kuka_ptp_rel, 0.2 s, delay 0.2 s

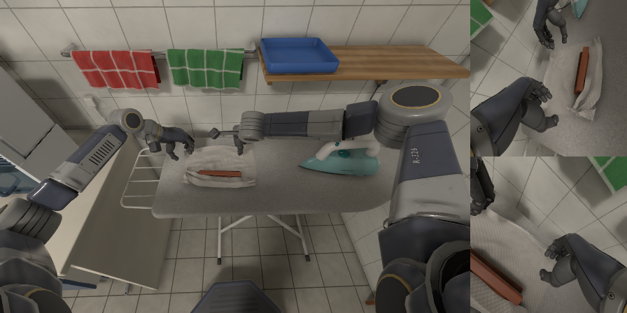R joints 20 94 -112 83 -123 54 -103, 589 -51 967, 1 0 -100, 100 7 1, 31, tips 15 25 124, 21 70 125, 4 73 125, -12 74 122, -28 76 109. L joints 43 64 -74 74 80 -65 -34, 579 161 960, 0 0 -100, -56 83 0, 38, tips 15 -20 124, 21 -74 125, 4 -73 125, -13 -74 122, -28 -76 109. Torso joints 637. Base. Camera 111 -4 1494, 64 -4 -77, -7 -100 0

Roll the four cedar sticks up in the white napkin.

R: PTP_REL {A1 -0.35, A2 -0.21, A3 0.07, A4 -2.26, A5 1.20, A6 -0.58, A7 -1.74}
R: GRIP(37.6)
L: PTP_REL {A1 -1.05, A2 1.27, A3 -1.52, A4 0.16, A5 -4.13, A6 2.33, A7 10.11}
L: GRIP(38.1)
